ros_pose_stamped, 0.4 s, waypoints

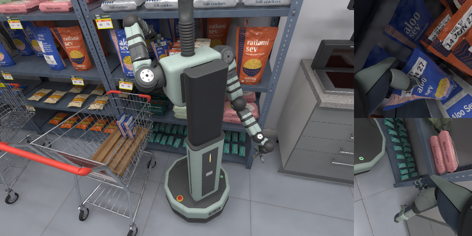R -213 -355 563, -19 -13 -97, 94 -30 -15, 81, tips 13 -10 103, 18 89 104, 3 90 105, -11 90 102. L 628 -75 1101, 20 -17 -96, -73 63 -27, 6, tips 13 -31 104, 18 -49 105, 3 -50 105, -11 -45 102. Base. Camera -704 392 1631, 69 -28 -67, -44 -89 -8
right_pose: {position: {x: -0.2133, y: -0.3554, z: 0.5633}, orientation: {x: -0.798, y: -0.592, z: 0.115, w: 0.006}}
right_gripper: {position: 0.0806}
right_thumb: {thumb_x: 0.0125, thumb_y: -0.0104, thumb_z: 0.1033}
right_index: {index_x: 0.0177, index_y: 0.0890, index_z: 0.1043}
right_middle: {middle_x: 0.0033, middle_y: 0.0896, middle_z: 0.1053}
right_ring: {ring_x: -0.0105, ring_y: 0.0899, ring_z: 0.1022}
left_pose: {position: {x: 0.6279, y: -0.0748, z: 1.1007}, orientation: {x: -0.412, y: 0.901, z: -0.121, w: 0.057}}
left_gripper: {position: 0.0057}
left_thumb: {thumb_x: 0.0129, thumb_y: -0.0310, thumb_z: 0.1041}
left_index: {index_x: 0.0180, index_y: -0.0488, index_z: 0.1054}
left_middle: {middle_x: 0.0034, middle_y: -0.0497, middle_z: 0.1047}
left_ring: {ring_x: -0.0107, ring_y: -0.0446, ring_z: 0.1021}
base: {forward: 0.0000, left: 0.0000, turn_left: 0.000}

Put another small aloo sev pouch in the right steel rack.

right_pose: {position: {x: -0.2136, y: -0.3544, z: 0.5638}, orientation: {x: -0.798, y: -0.592, z: 0.115, w: 0.005}}
left_pose: {position: {x: 0.6296, y: -0.0708, z: 1.0987}, orientation: {x: -0.386, y: 0.913, z: -0.122, w: 0.053}}
left_gripper: {position: 0.0017}
left_thumb: {thumb_x: 0.0127, thumb_y: -0.0329, thumb_z: 0.1035}
left_index: {index_x: 0.0177, index_y: -0.0466, index_z: 0.1049}
left_middle: {middle_x: 0.0034, middle_y: -0.0502, middle_z: 0.1053}
left_ring: {ring_x: -0.0106, ring_y: -0.0437, ring_z: 0.1017}
base: {forward: -0.0006, left: -0.0004, turn_left: 0.000}
